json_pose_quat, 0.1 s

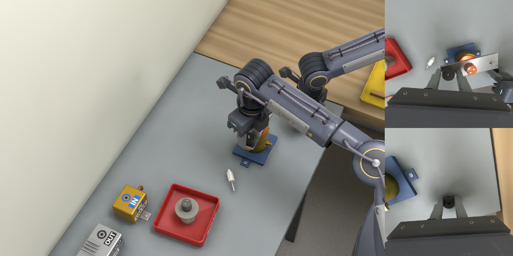R 375 -333 14, 1 0 -100, -45 -89 -1, 27. L 493 -183 113, 0 0 -100, -51 -86 0, 39. Camera 348 628 1291, 20 -55 -81, -95 -30 -3
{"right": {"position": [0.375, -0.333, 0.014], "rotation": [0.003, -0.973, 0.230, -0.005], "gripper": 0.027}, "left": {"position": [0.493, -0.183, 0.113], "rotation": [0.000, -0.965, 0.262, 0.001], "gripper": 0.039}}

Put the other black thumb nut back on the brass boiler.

{"right": {"rotation": [0.002, -0.973, 0.229, -0.005], "gripper": 0.000}, "left": {"rotation": [0.001, -0.965, 0.263, 0.001], "gripper": 0.000}}
